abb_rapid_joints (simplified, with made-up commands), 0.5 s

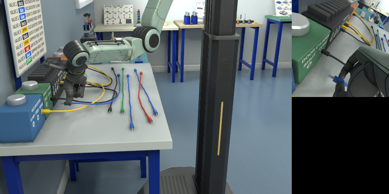R joints -44 25 71 -32 -110 129, 539 273 900, 19 7 -98, 1 -100 -7, 0, tips 22 42 129, 24 68 132, 8 54 76, -14 52 67. Torso joints 768. Base. Camera 275 1443 1357, -3 -94 -35, -100 4 -1
MoveAbsJ [-43.8,24.8,71.4,-32.5,-110.4,129.3], v10, fine, tool0;
g_MoveTo 0.0;
Set_thumb [22.3,41.9,128.8];
Set_index [24.3,67.7,131.7];
Set_middle [8.4,54.2,75.5];
Set_ring [-13.6,52.0,67.3];
Set_torso [768.3];
Set_base [0.0,0.0,0.0];

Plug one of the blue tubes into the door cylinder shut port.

MoveAbsJ [-41.1,29.6,63.3,-32.9,-105.5,128.5], v100, fine, tool0;
Set_thumb [24.6,53.1,123.5];
Set_index [27.0,55.7,124.2];
Set_middle [8.4,54.6,74.5];
Set_ring [-13.6,52.4,66.3];
